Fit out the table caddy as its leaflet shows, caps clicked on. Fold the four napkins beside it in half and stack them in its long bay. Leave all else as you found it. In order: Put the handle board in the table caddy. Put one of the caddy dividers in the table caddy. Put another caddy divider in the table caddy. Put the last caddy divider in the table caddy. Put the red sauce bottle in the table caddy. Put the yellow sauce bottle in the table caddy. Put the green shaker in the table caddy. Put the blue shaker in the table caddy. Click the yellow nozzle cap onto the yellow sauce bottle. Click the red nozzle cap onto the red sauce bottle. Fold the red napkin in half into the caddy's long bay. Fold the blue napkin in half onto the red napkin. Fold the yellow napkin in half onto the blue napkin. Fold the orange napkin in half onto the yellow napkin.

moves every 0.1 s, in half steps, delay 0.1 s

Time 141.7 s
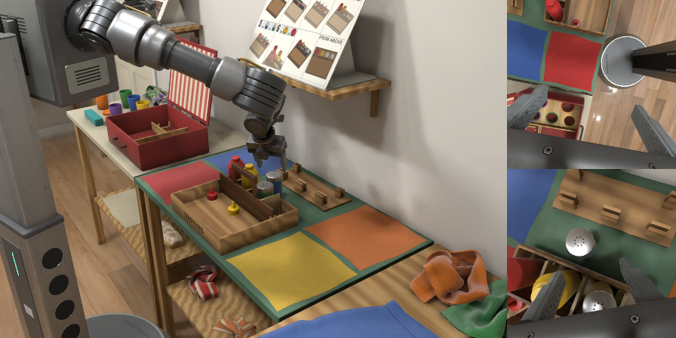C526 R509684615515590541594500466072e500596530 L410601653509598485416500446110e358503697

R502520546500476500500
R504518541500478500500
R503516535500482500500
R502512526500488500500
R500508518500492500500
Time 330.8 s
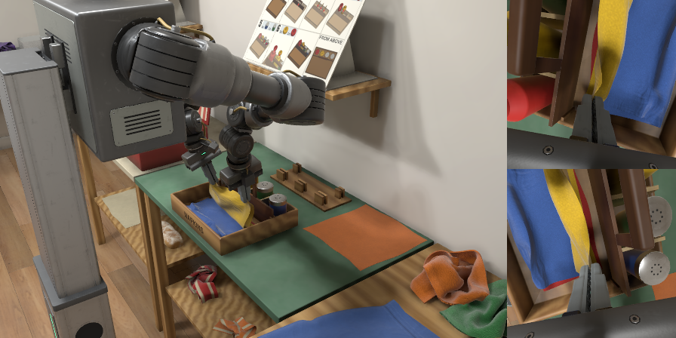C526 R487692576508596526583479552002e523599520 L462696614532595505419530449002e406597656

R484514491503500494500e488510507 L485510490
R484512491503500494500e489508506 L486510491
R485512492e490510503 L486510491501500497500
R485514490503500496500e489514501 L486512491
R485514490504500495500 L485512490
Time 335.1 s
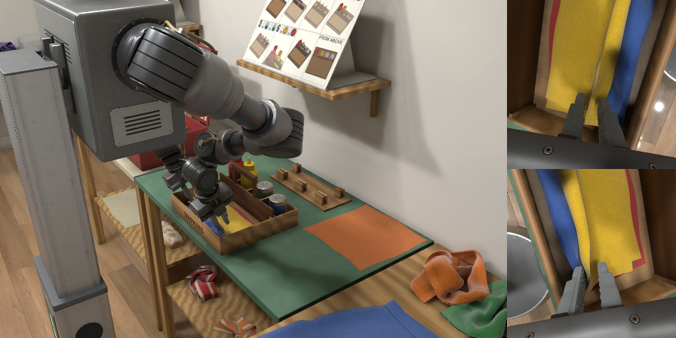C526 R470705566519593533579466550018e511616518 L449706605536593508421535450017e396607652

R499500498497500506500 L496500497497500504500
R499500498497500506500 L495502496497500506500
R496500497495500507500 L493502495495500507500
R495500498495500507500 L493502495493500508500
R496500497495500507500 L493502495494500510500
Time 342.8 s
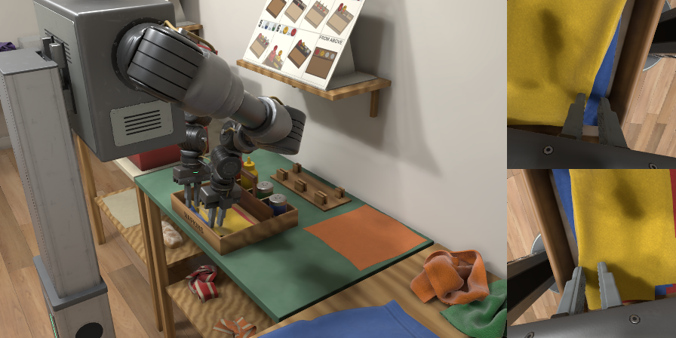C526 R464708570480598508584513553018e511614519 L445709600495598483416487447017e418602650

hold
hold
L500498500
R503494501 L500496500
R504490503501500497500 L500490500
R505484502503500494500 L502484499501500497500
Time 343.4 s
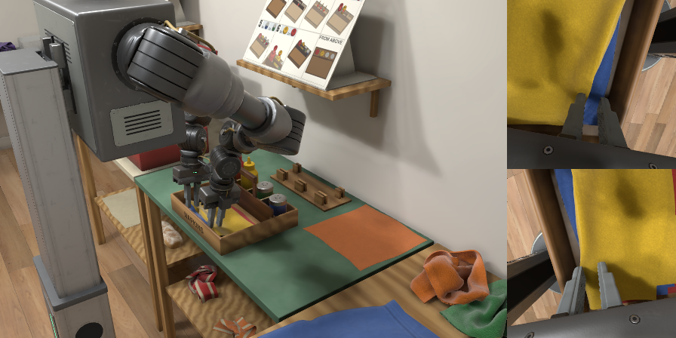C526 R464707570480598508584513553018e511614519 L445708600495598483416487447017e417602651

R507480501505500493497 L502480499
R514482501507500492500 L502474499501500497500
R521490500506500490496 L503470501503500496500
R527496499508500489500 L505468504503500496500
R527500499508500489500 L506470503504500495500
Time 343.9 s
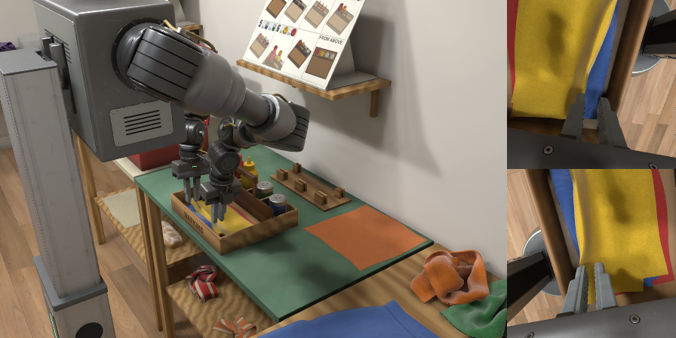C526 R468703570487598512584504553011e515612518 L446702600498599484416490447017e416598653

R529502498507500487500 L509470504503500494500
R528502497507500487496 L510470506505500493500
R528500497507500487500 L508470507505500493500
R526502498508500489495 L510470506505500493500
R527506499508500489500e509496495 L513470507503500494500
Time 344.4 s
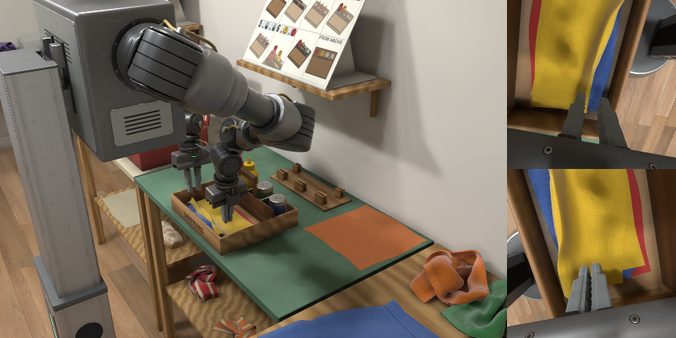C526 R475704569498598519584492553000e518611516 L448694601504599488416497446017e415594655

R524512498508500489500 L513472507503500494500
R518518500506500490500 L510476506
R512522498506500490500 L508478507
R509520500505500493500 L506482503
R504514500504500495500 L504488503
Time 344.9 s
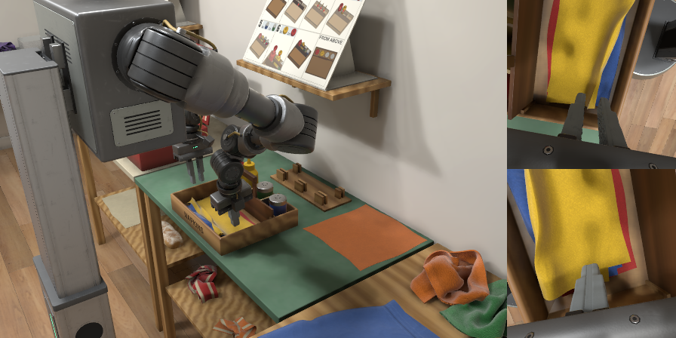C526 R480708569507597525583481553000e518613514 L450687603507599490416501446017e415590657

R503508501501500497500 Le510488502
hold
hold
hold
hold
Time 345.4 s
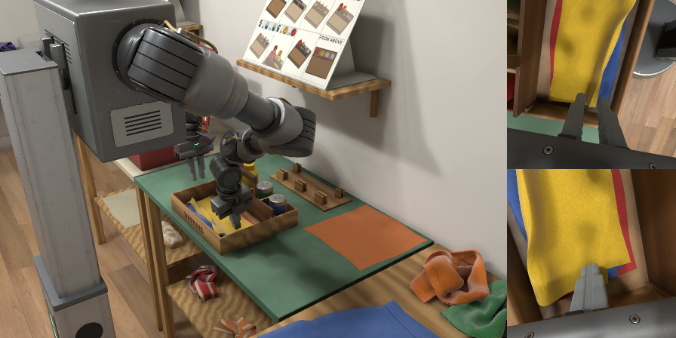C526 R480709569508596525583479552000e517614514 L451686603507599490416501446017e416588657

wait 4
R500504500
R500508500
R499506498
hold
hold
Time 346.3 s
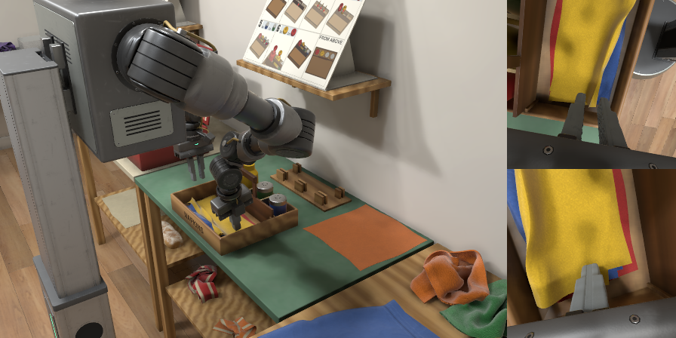C526 R480710569508596525583479552000e517614514 L451686603507599490416501446017e416588657

hold
hold
hold
hold
R500502500
hold
hold
R500500500
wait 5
R500502500
hold
hold
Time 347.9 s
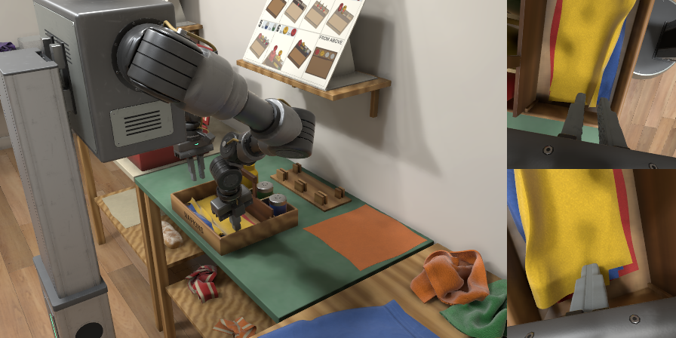C526 R480711569508596525583479552000e517614514 L451686603507599490416501446017e416588657

hold
hold
hold
hold
hold
hold
hold
R500502500
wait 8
R499502498
hold
hold
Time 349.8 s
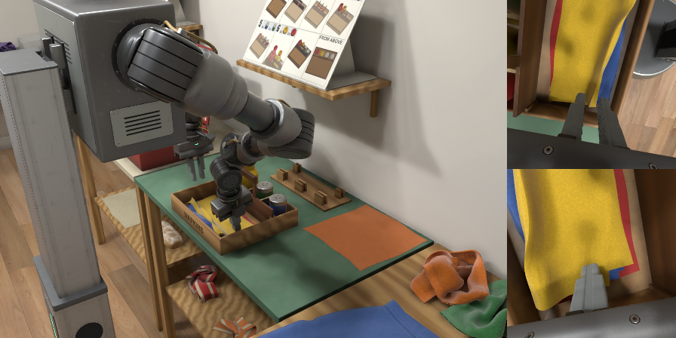C526 R480712569508596525583479552000e517615514 L451686603507599490416501446017e416588657

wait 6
R502502499
hold
R500500500
hold
hold
R500500500
hold
hold
hold
R500502500
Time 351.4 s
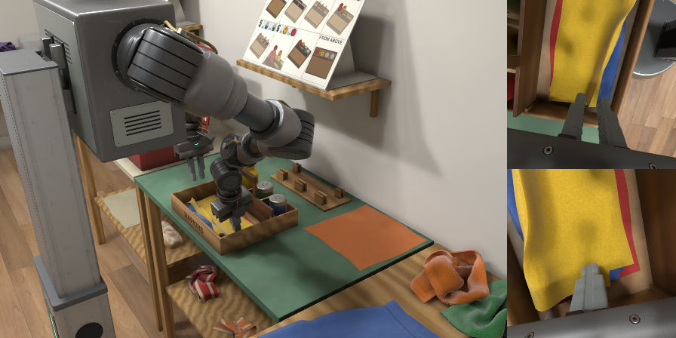C526 R480712569508596525583479552000e516615514 L451686603507599490416501446017e416588657

hold
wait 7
R499502498
hold
hold
hold
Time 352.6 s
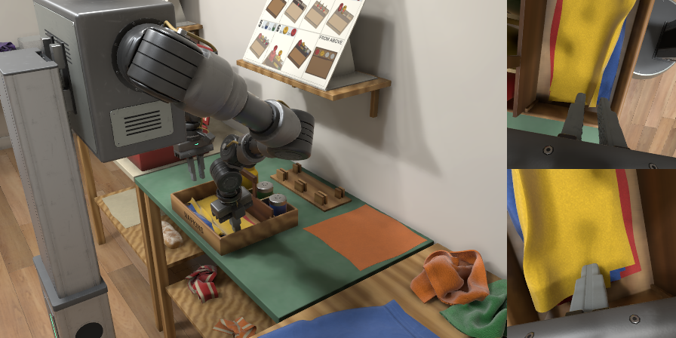C526 R480712569508596525583479552000e516615514 L451686603507599490416501446017e416588657

hold
hold
hold
hold
R500500500
R500502500
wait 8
R500498500
R503498501
R504500503
R504500503
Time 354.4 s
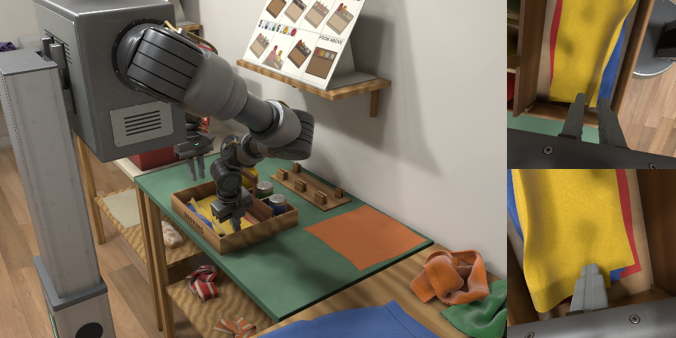C526 R481712569508596525583479552000e516615514 L451686603507599490416501446017e416588657

R504500503
R505500504
R505500504
hold
R504500503
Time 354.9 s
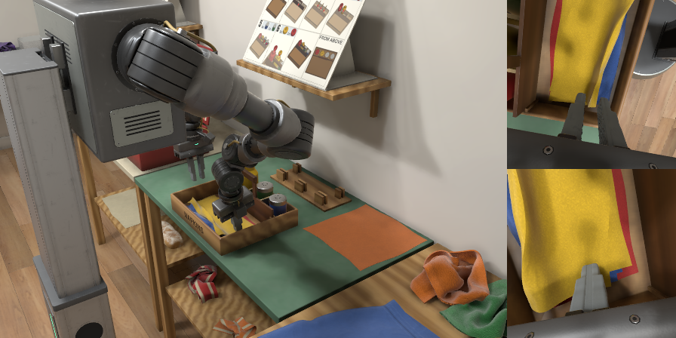C526 R481712570508596525583479552000e516615514 L451686603507599490416501446017e416588657

R504500503
R505500504
R504500503
R504500503
hold
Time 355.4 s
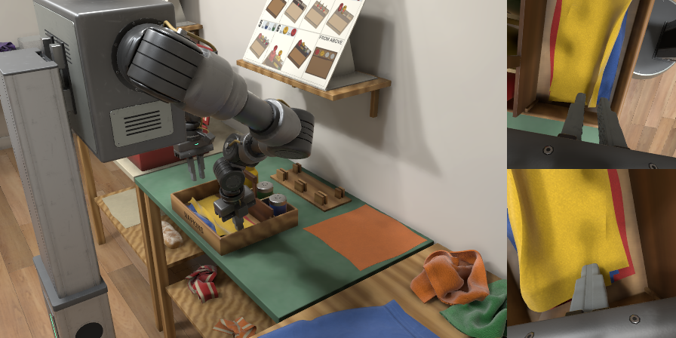C526 R482712571508596525583479552000e516615514 L451686603507599490416501446017e416588657

hold
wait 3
R503500501
R505500504
R505500504
R505500504
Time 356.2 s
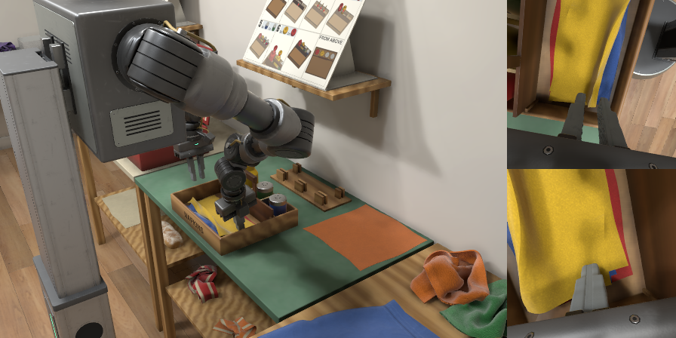C526 R483712572508596525583479552000e516614514 L451686603507599490416501446017e416588657

R505500504
R505500504
R505500504
R505500504
R505500504
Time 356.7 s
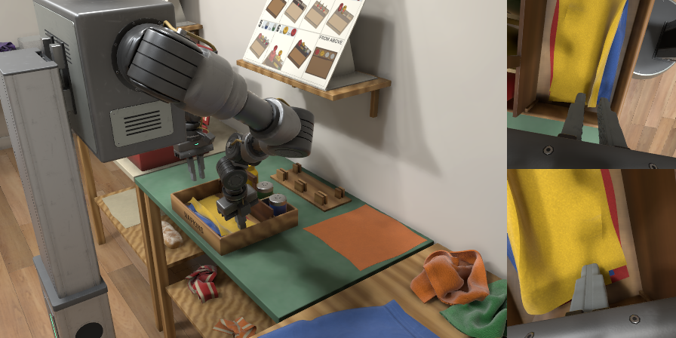C526 R484712573508596525583479552000e516614515 L451686603507599490416501446017e416588657

R505500504
R506500503
R505500504
R505500504
R505500504e501492506
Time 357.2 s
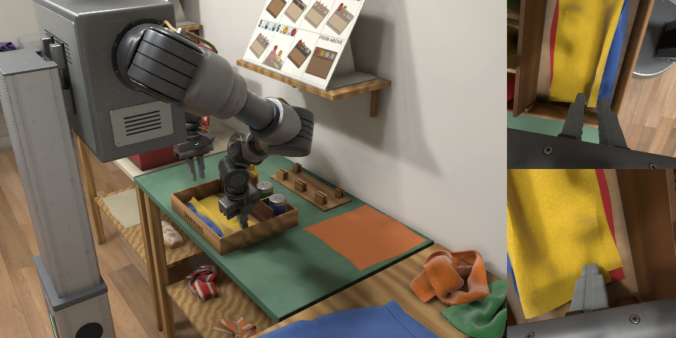C526 R485712574508596525583479552000e516614515 L451686603507599490416501446017e416588657

R505500504
R505500504
R504500503
R505500504
hold
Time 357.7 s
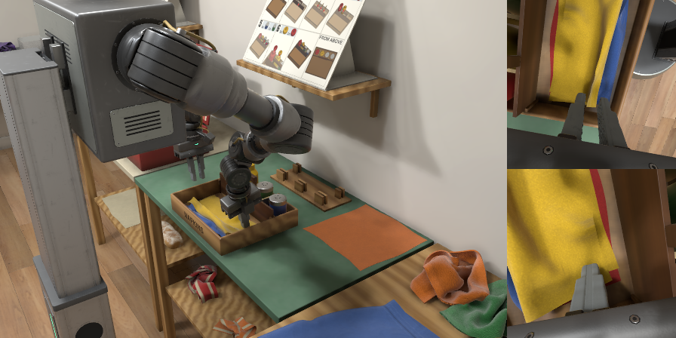C526 R487712575508596525583479552000e516613516 L451686603507599490416501446017e416588657

hold
hold
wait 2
L502506499
L504512500
L507520501
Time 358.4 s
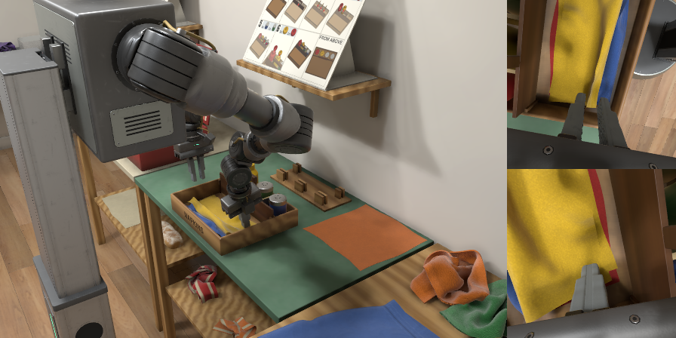C526 R487712575508596525583479552000e516613516 L451688603507599490416501446017e416589656

L507528501
L507536501
L510540502
L509542500
L507542501
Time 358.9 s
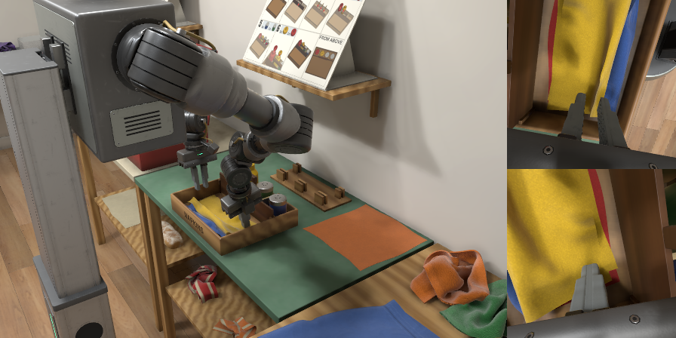C526 R487712575508596525583479552000e516613516 L454697604507599490416501446017e417595654

L502538499
L499532498500500500500
L496524497
L496516497
hold
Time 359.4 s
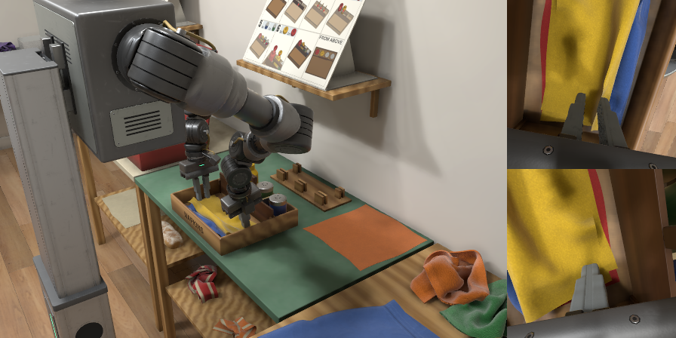C526 R487712575508596525583479552000e516613516 L453705603507599490416500446017e417600652

L499502498
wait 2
L500500500
hold
L497502499
L496504497
L496506497
L496506497
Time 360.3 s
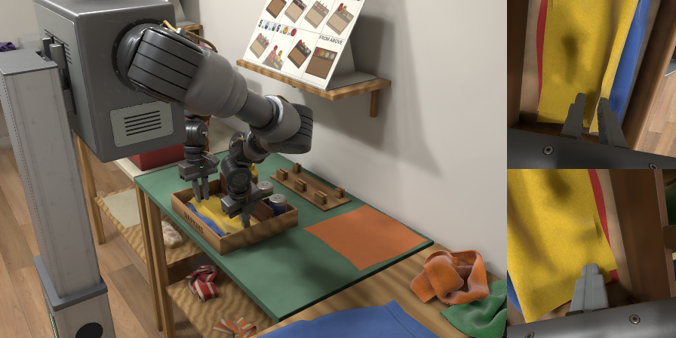C526 R487712575508596525583479552000e516613516 L453706603507599490416500446017e417601652

L494506497
L494506497
L493506495
L493504495
L493504495
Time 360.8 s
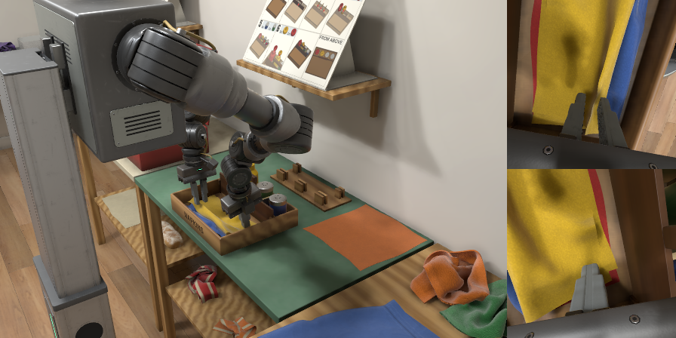C526 R487712575508596525583479552000e516613516 L451707602507599490416500446017e416602651

L494504497
L494504497
L494504497
L494506494
L495506496
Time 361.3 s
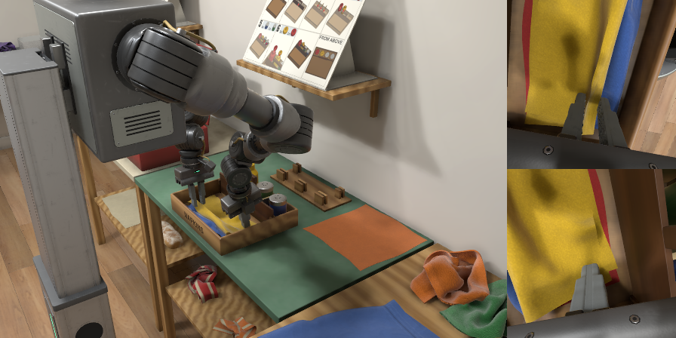C526 R487712575508596525583479552000e516613516 L450708601507599490416500446017e415603651

L494506497
L494506497
L494506497
L495506496
L495506496
